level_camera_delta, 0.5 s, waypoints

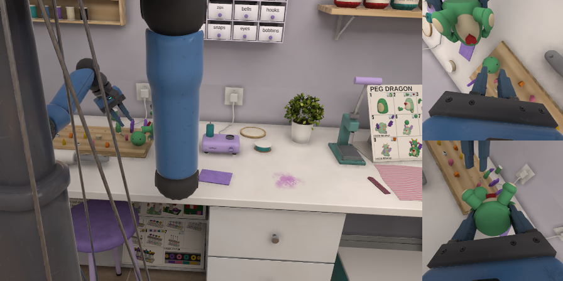R -166 499 1173, -47 42 77, 40 -68 62, 71. L -300 489 1213, 45 87 19, -75 48 -45, 26. Base. Camera 626, 1 42 91, 100 -4 0

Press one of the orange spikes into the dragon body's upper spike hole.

R500501495540463432490 L479516503506514518500 B500500500
